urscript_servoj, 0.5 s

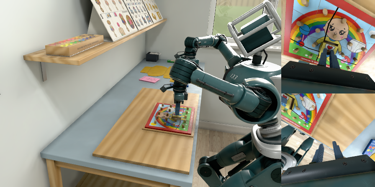R joints 133 61 -111 124 -64 93 14, 341 -240 958, 0 0 -100, 73 -69 0, 30. L joints 114 14 -111 109 -72 69 97, 364 5 840, 0 -1 -100, 16 -99 1, 11. Torso joints 256. Base. Camera 262 1169 1409, 24 -90 -38, -97 -26 2
servoj([2.3265, 1.0625, -1.9407, 2.1680, -1.1121, 1.6264, 0.2376]) # right
rq_move(186) # right
servoj([1.9901, 0.2513, -1.9437, 1.9108, -1.2542, 1.2006, 1.6877]) # left
rq_move(230) # left
set_torso([0.256])
set_base([0.000, 0.000, 0.0000])

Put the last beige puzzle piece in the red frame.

servoj([1.9852, 0.2527, -1.9489, 1.9126, -1.2619, 1.1952, 1.6873]) # left
rq_move(255) # left
